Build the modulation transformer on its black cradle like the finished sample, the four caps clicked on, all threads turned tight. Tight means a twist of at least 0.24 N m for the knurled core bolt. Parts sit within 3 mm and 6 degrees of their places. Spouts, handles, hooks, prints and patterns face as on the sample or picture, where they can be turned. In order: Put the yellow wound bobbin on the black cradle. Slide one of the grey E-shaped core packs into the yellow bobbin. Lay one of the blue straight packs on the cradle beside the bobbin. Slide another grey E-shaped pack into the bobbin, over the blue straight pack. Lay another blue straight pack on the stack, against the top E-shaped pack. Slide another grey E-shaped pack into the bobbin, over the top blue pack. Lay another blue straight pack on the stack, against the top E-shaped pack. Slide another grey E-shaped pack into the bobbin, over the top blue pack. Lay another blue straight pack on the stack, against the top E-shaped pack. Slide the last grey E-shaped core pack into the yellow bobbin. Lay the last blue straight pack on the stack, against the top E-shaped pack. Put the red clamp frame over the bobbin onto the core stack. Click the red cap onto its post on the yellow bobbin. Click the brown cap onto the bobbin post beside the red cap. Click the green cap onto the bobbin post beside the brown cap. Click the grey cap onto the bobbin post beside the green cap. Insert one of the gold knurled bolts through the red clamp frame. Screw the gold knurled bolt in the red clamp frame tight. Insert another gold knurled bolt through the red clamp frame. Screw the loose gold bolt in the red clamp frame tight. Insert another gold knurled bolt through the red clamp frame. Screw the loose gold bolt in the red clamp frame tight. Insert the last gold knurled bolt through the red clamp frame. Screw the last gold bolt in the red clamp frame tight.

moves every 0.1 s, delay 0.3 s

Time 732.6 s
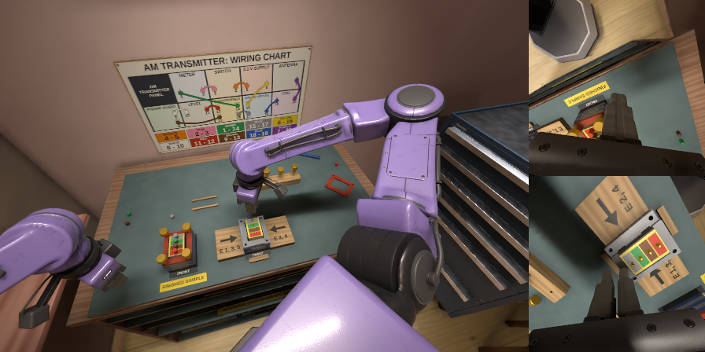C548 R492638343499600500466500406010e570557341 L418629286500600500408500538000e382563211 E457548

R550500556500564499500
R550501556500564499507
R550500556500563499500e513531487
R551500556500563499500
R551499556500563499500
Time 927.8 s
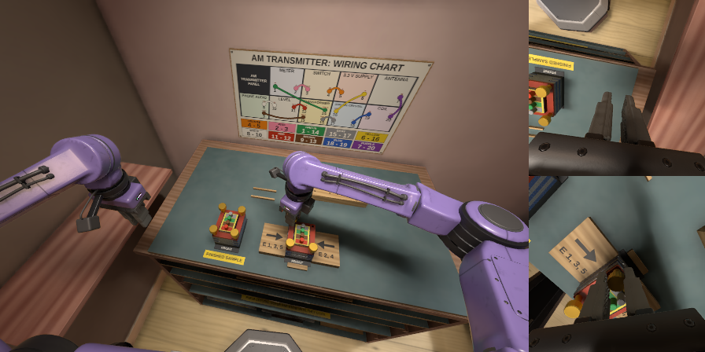C548 R521643334500600500561500579023e595587295 L422619319500600500402500518017e367575256 E505548

R500500500500581500500e501483501
R500500499500581500500
R500500499500582500500e498482502
R500500499500582500500
R500500500500582500500e498482501
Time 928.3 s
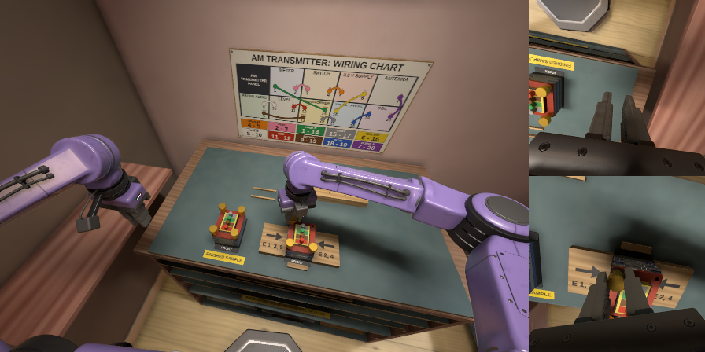C548 R521643334500600500598500519023e595581295 L422619319500600500402500518017e367575256 E505548

R500500500500581500500
R500500500500581500500e496481501
R500500500500581500500
R499500500500582500500e493478501
R499500500500582500500e494478500
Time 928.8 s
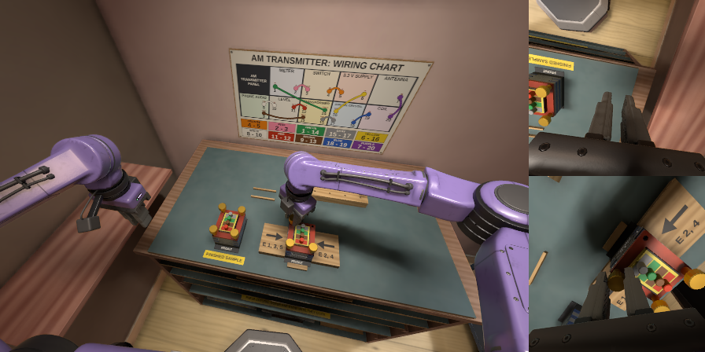C548 R521643334500600500559500419023e595573296 L422619319500600500402500518017e367575256 E505548

R499500500500582500500
R500500500500582500500e491478500
R500500500500582500500
R500500500500582500500e489477499
R500500500500581500500
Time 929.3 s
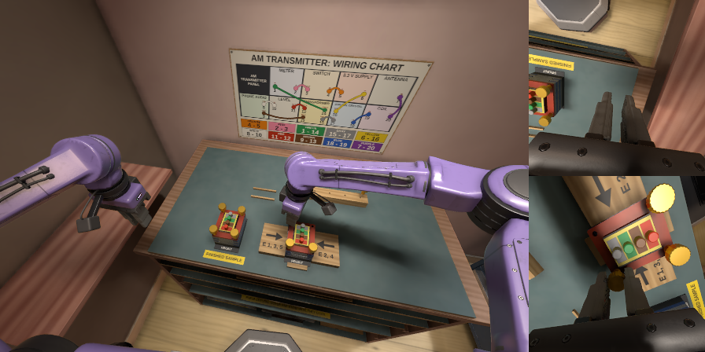C548 R521643334500600500444500417023e592565296 L422619319500600500402500518017e367575256 E505548

R500500501500581500500e486478499
R500500501500581500500
R500500501500582500500e484476497
R500500500500582500500
R500500500500578500500e481476496
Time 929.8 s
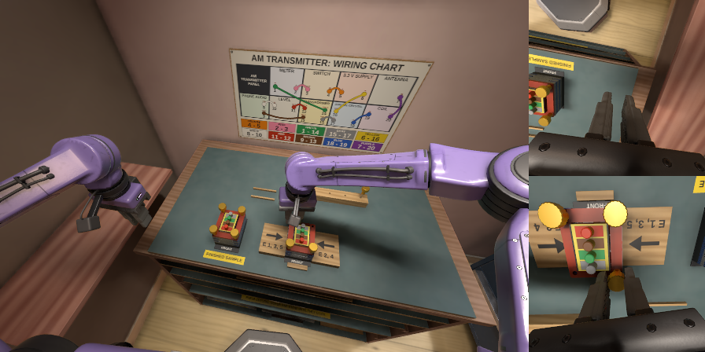C548 R521643334500600500401500514023e588554295 L422619319500600500402500518017e367575256 E505548

R501500500500557500500
hold
R501500500500512500500
hold
hold
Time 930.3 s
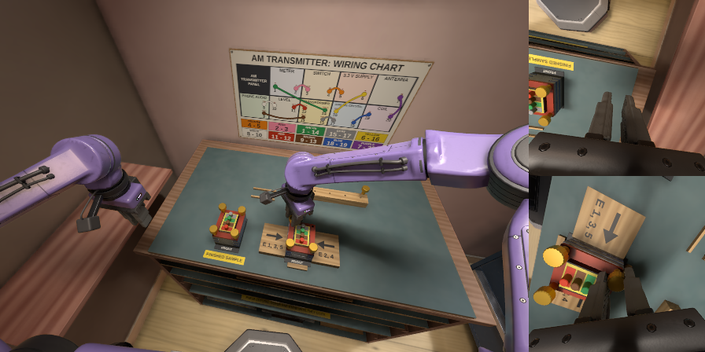C548 R521643334500600500465500594023e581545294 L422619319500600500402500518017e367575256 E505548

hold
R501500500500500500510
R501500500500500500507
hold
R500500500
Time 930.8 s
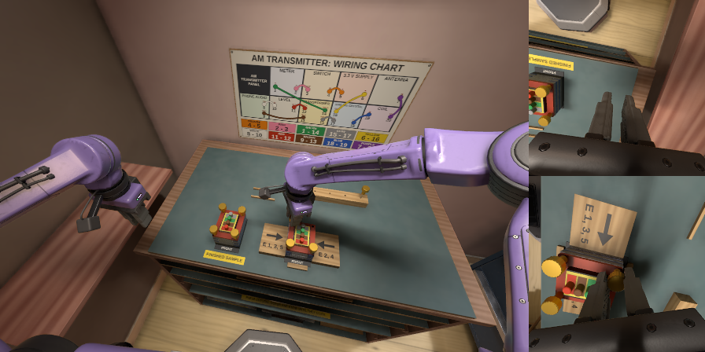C548 R521643334500600500475500597023e581544294 L422620319500600500402500518017e367575256 E505548

R499500500500487500500
R499500500500463500500e510513503
R500500500500440500500
R500500500500425500500e520526504
R501500500500420500500
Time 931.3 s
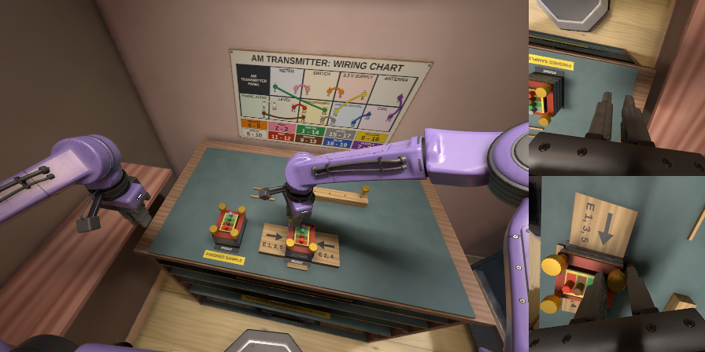C548 R521643334500600500473500596030e580544294 L422620319500600500402500518017e367575256 E505548

R500500500500419500500e517529504
R500500500500419500500
R500500500500419500500e513527503
R501500500500418500500e512526502
R501500500500418500500
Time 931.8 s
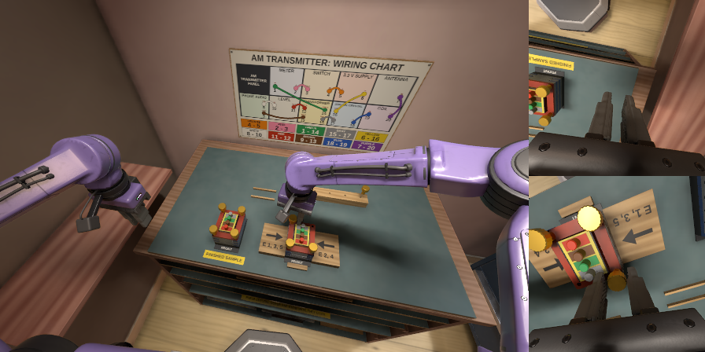C548 R521643334500600500406500535030e587553295 L422619319500600500402500518017e367575256 E505548

R500500500500418500500e509525501
R500500500500419500500
R499500500500419500500e508526500
R500500500500419500500
R500500500500418500500e505524500
